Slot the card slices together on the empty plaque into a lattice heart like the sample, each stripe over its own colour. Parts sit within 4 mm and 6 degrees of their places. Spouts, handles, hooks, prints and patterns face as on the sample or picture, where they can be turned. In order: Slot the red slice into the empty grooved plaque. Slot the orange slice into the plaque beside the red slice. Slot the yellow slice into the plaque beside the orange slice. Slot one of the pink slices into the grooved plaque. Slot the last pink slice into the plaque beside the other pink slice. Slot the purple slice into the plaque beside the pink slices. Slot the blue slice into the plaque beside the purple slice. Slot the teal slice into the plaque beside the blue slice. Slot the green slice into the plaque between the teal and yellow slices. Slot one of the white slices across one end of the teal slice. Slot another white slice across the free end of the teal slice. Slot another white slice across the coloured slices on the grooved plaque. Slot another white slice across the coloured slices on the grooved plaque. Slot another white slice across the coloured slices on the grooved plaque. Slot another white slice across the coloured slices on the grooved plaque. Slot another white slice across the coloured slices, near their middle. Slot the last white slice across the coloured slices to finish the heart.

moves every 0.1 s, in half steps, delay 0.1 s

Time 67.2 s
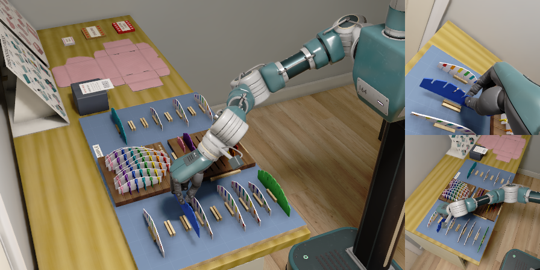C535 R490705471491600496406491467000t515541624i516554626m506544567r490540559l478540554e537678561

R513450580
R514470594503500500500m500501498r500501498l500501498
R515488598e496504591
R515498598
R513500600503500500500m500500499r500502499
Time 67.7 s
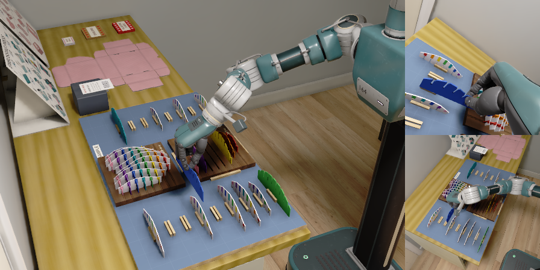C535 R493694492491600497406490467000t515541624i516554626m506545564r490542556l478541551e534677579

R515500598
R515500598503500500500
R515500598
R515504598503500500500e528490598
R515516598
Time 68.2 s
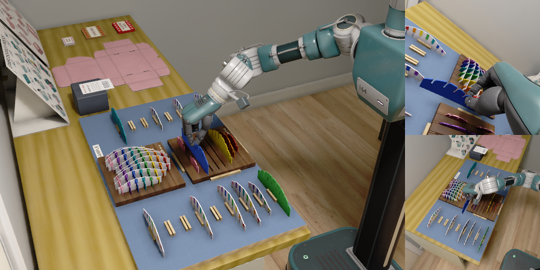C535 R496694518490600498406490467000t515541624i516554626m506545563r490543555l478541551e538678604

R515534596503500500500
R513558580
R509570559
R506562533
R504540515
